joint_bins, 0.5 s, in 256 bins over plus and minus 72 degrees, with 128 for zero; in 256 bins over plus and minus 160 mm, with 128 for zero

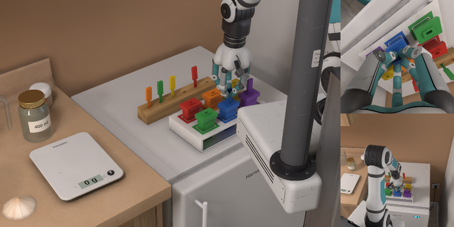R joints -17 18 130 3 30 -10, 441 120 135, 2 3 -100, 91 42 3, 9, tips 0 -12 146, 18 -6 147, 7 11 147, -8 11 147, -15 -5 147. Torso joints 769. Base. Camera -811 638 1001, 79 -22 -57, -27 -96 -1

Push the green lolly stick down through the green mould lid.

120 130 110 125 144 138 45 128 121 129 133 127 129 133 135 128 123 134 128 122 126 128 128 128 128 128
